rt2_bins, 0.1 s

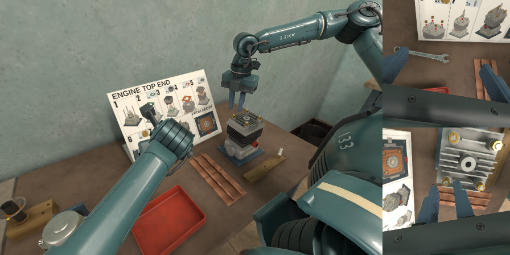R 460 -45 209, 1 1 -100, -92 -38 -1, 23. L 433 267 183, 69 -13 -71, -18 -98 1, 110. Base. Camera 70 389 525, 69 -43 -58, -54 -84 -2

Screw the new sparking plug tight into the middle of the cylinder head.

0 122 123 133 129 129 156 191 128 128 128 128 128 128 0 128 128 128
